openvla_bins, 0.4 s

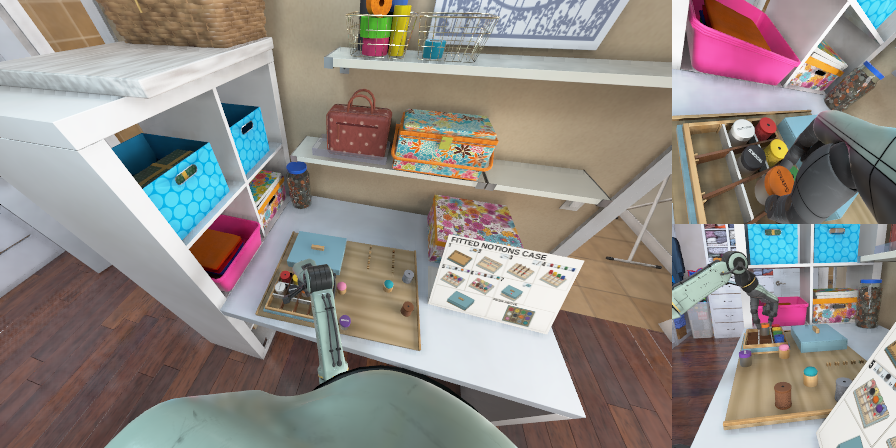R -115 236 845, 1 70 72, -43 -64 63, 21, tips 19 28 148, 20 83 150, 8 54 76, -13 52 68. Base. Head 33 46. Camera 877, 0 -70 -72

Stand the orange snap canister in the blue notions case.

127 128 129 128 128 128 13 128 128 128 128 128 128 128 128 128 128 128 128 128 128 128 128 128
